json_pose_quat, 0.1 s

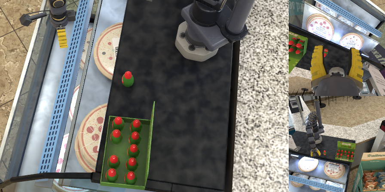R 467 -127 1426, 4 1 -100, -35 -94 -3, 54. Camera 716 599 2579, -27 -33 -90, -84 54 6
{"arm": {"position": [0.467, -0.127, 1.426], "rotation": [0.010, -0.984, 0.177, -0.017], "gripper": 0.054}}

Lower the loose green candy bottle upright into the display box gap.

{"arm": {"position": [0.449, -0.111, 1.413], "rotation": [0.030, -0.993, 0.104, -0.045], "gripper": 0.047}}
